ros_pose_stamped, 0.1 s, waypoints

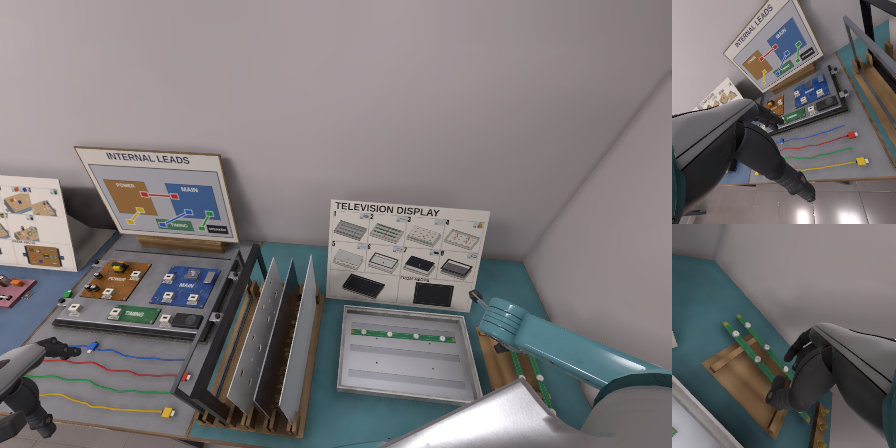R 189 -507 86, -1 -6 -100, -28 -96 6, 16, tips 17 25 106, 17 69 108, 6 43 74. L 375 347 246, 0 0 -100, -100 0 0, 96, tips 15 12 123, 21 -106 124, 4 -106 125. Base. Head -20 45. Camera 96 -28 751, 67 -25 -70, -35 -94 0
right_pose: {position: {x: 0.1889, y: -0.5074, z: 0.0864}, orientation: {x: 0.990, y: -0.141, z: -0.002, w: 0.032}}
right_gripper: {position: 0.0157}
right_thumb: {thumb_x: 0.0172, thumb_y: 0.0254, thumb_z: 0.1064}
right_index: {index_x: 0.0174, index_y: 0.0688, index_z: 0.1080}
right_middle: {middle_x: 0.0062, middle_y: 0.0435, middle_z: 0.0739}
left_pose: {position: {x: 0.3749, y: 0.3470, z: 0.2462}, orientation: {x: 0.707, y: -0.707, z: 0.000, w: 0.000}}
left_gripper: {position: 0.0960}
left_thumb: {thumb_x: 0.0151, thumb_y: 0.0119, thumb_z: 0.1231}
left_index: {index_x: 0.0212, index_y: -0.1056, index_z: 0.1243}
left_middle: {middle_x: 0.0041, middle_y: -0.1062, middle_z: 0.1253}
base: {forward: 0.0000, left: 0.0000, turn_left: 0.000}
head: {pan: -0.352, tilt: 0.781}

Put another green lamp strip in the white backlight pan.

right_pose: {position: {x: 0.1722, y: -0.5254, z: 0.0858}, orientation: {x: 0.980, y: -0.197, z: -0.008, w: 0.035}}
right_gripper: {position: 0.0169}
right_thumb: {thumb_x: 0.0171, thumb_y: 0.0237, thumb_z: 0.1069}
right_index: {index_x: 0.0165, index_y: 0.0685, index_z: 0.1080}
right_middle: {middle_x: 0.0062, middle_y: 0.0435, middle_z: 0.0740}
left_pose: {position: {x: 0.3748, y: 0.3469, z: 0.2471}, orientation: {x: 0.707, y: -0.707, z: 0.000, w: 0.000}}
base: {forward: 0.0002, left: 0.0001, turn_left: 0.000}
